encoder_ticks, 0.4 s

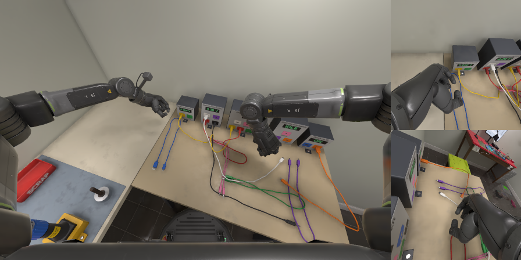R joints 100 40 -120 104 -85 97 21, 388 -278 873, 13 -5 -99, -73 -68 -7, 5, tips 18 32 106, 18 62 108, 6 43 74, -10 40 66, -21 39 59. L joints 89 43 -103 82 -69 42 -142, 545 129 912, -35 -57 -74, -93 13 34, 9, tips 18 -30 107, 18 -64 108, 7 -44 75, -10 -40 66, -21 -39 59. Torso joints 300. Base. Head 0 50. Camera 87 0 1384, 61 0 -79, 0 -100 0
3181,2499,681,3226,1081,3157,2288,5,18,32,106,18,62,108,6,43,74,-10,40,66,-21,39,59,3064,2538,874,2977,1265,2524,433,9,18,-30,107,18,-64,108,7,-44,75,-10,-40,66,-21,-39,59,300,0,0,2048,2049,2617

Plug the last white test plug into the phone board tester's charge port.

3150,2626,635,3270,1020,3116,2315,6,18,32,106,17,62,108,6,43,74,-10,40,66,-21,40,59,3064,2538,874,2975,1266,2525,432,9,18,-30,107,18,-64,108,7,-44,75,-10,-40,66,-21,-40,59,300,0,0,2048,2049,2617
